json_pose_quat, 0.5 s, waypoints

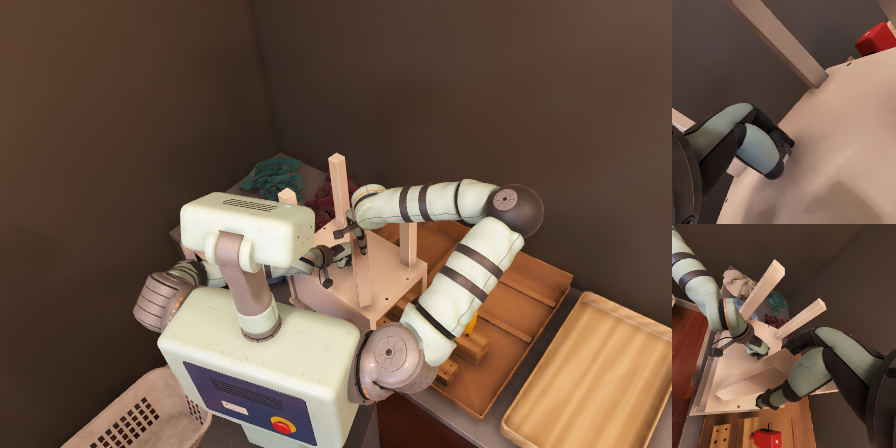R 376 -25 488, -1 0 -100, 81 59 -1, 68, tips 12 -1 105, 18 79 106, 3 79 105. L 508 47 243, 37 -21 -91, -78 46 -42, 0, tips 17 -37 68, 14 -43 105, 5 -36 63. Base. Camera -427 -367 1373, 65 32 -69, 36 -93 -9
{"right": {"position": [0.376, -0.025, 0.488], "rotation": [0.005, -0.452, -0.892, 0.003], "gripper": 0.068, "thumb": [0.012, -0.001, 0.105], "index": [0.018, 0.079, 0.106], "middle": [0.003, 0.079, 0.105]}, "left": {"position": [0.508, 0.047, 0.243], "rotation": [0.109, -0.486, 0.847, -0.187], "gripper": 0.000, "thumb": [0.017, -0.037, 0.068], "index": [0.014, -0.043, 0.105], "middle": [0.005, -0.036, 0.063]}, "base": [0.000, 0.000, 0.000]}

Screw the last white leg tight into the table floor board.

{"right": {"position": [0.379, -0.024, 0.488], "rotation": [-0.001, -0.832, -0.555, 0.004], "gripper": 0.067, "thumb": [0.012, 0.000, 0.105]}, "left": {"position": [0.510, 0.048, 0.234], "rotation": [0.106, -0.488, 0.847, -0.181], "index": [0.013, -0.045, 0.105]}}
